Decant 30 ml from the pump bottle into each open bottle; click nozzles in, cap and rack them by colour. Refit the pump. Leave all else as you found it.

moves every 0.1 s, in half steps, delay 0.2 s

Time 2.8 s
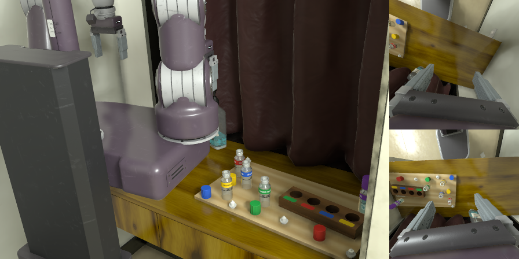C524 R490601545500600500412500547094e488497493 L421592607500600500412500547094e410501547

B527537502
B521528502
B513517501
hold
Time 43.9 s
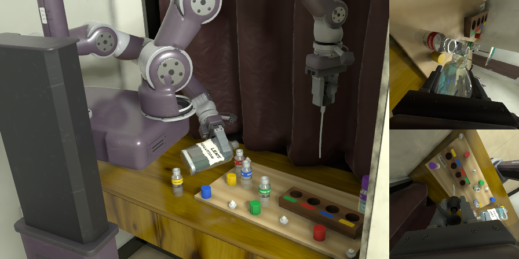C524 R577609519500600500411500455029e526508502 L512665553527556422518417447056e456583572

hold
hold
hold
hold
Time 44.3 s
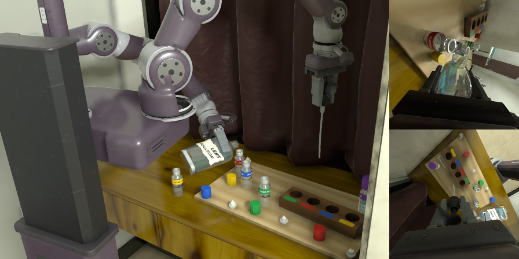C524 R577609519500600500411500455029e526508502 L512665553527556422518417447056e456583572

hold
hold
hold
hold
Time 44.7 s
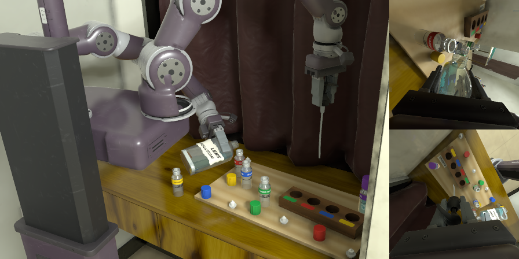C524 R577609519500600500411500455029e526508502 L512665553527556422518417447056e456583572

hold
hold
hold
hold
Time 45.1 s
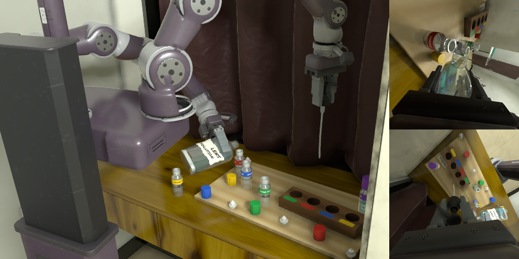C524 R577609519500600500411500455029e526508502 L512665553527556422518417447056e456583572

hold
hold
hold
hold
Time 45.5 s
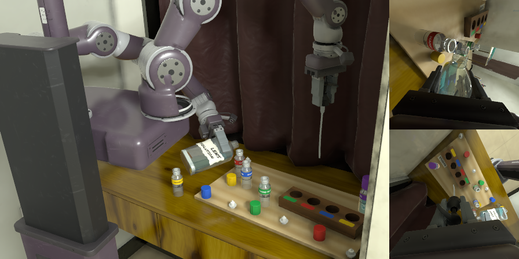C524 R577609519500600500411500455029e526508502 L512665553527556422518417447056e456583572

hold
hold
hold
hold
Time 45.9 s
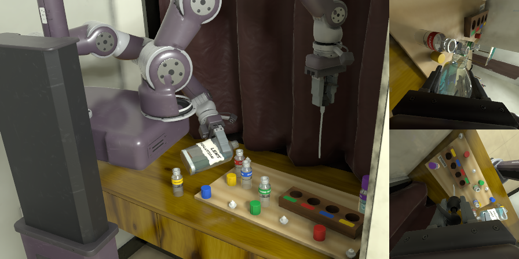C524 R577609519500600500411500455029e526508502 L512665553527556422518417447056e456583572

hold
hold
hold
hold
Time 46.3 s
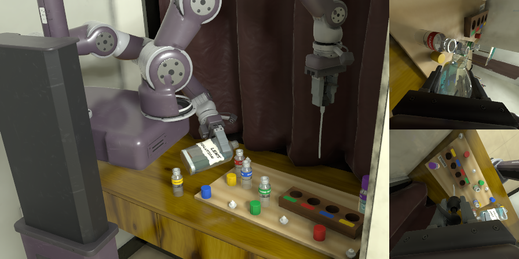C524 R577609519500600500411500455029e526508502 L512665553527556422518417447056e456583572

hold
hold
hold
hold
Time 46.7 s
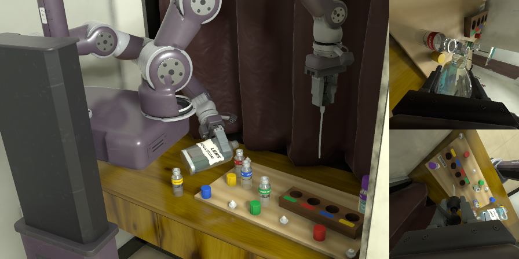C524 R577609519500600500411500455029e526508502 L512665553527556422518417447056e456583572

hold
hold
hold
hold
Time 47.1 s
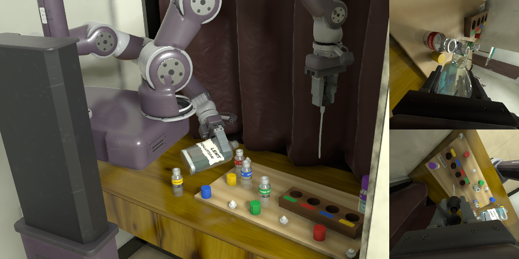C524 R577609519500600500411500455029e526508502 L512665553527556422518417447056e456583572

hold
hold
hold
hold
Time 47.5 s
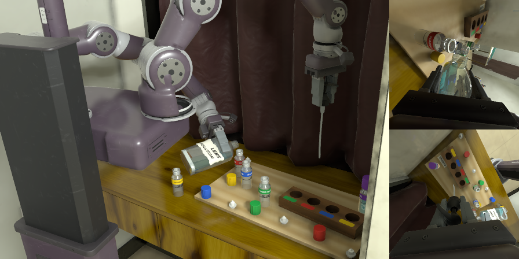C524 R577609519500600500411500455029e526508502 L512665553527556422518417447056e456583572

hold
hold
hold
hold
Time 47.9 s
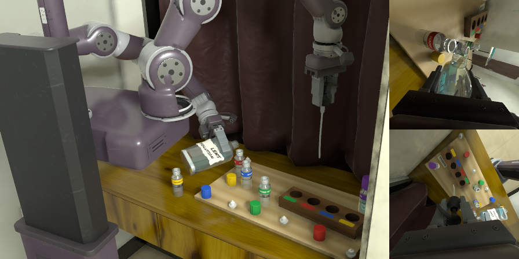C524 R577609519500600500411500455029e526508502 L512665553527556422518417447056e456583572

hold
hold
hold
hold
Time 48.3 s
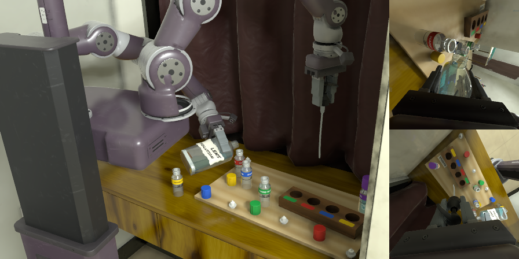C524 R577609519500600500411500455029e526508502 L512665553527556422518417447056e456583572

hold
hold
hold
hold
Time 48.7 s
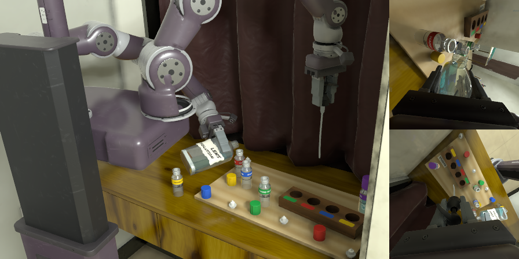C524 R577609519500600500411500455029e526508502 L512665553527556422518417447056e456583572

hold
hold
hold
hold
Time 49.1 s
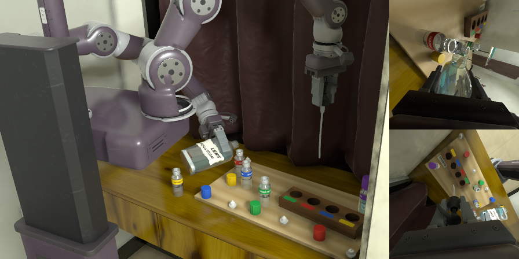C524 R577609519500600500411500455029e526508502 L512665553527556422518417447056e456583572

hold
hold
hold
hold
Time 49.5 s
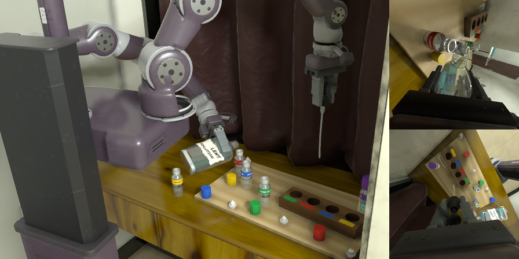C524 R577609519500600500411500455029e526508502 L512665553527556422518417447056e456583572

hold
hold
hold
hold
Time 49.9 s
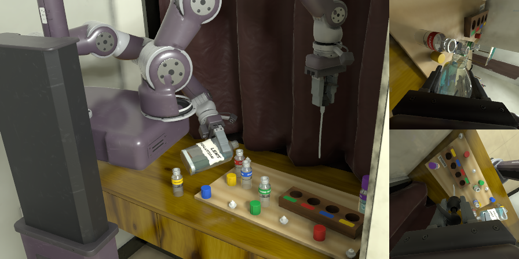C524 R577609519500600500411500455029e526508502 L512665553527556422518417447056e456583572

hold
hold
hold
hold
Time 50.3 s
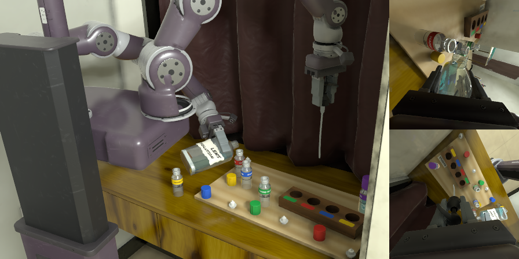C524 R577609519500600500411500455029e526508502 L512665553527556422518417447056e456583572

hold
hold
hold
hold
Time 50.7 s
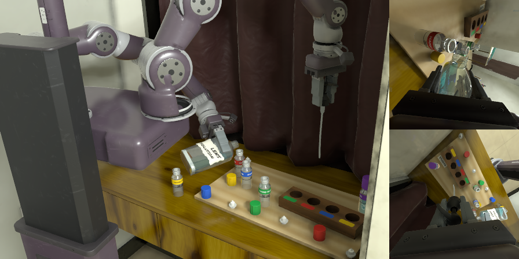C524 R577609519500600500411500455029e526508502 L512665553527556422518417447056e456583572

hold
hold
hold
hold
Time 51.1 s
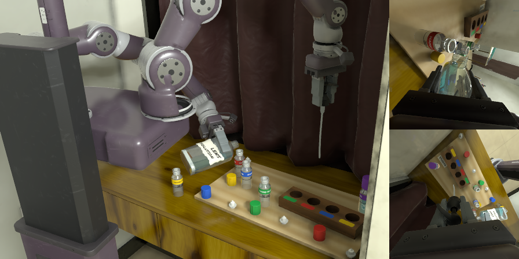C524 R577609519500600500411500455029e526508502 L512665553527556422518417447056e456583572

hold
hold
hold
hold
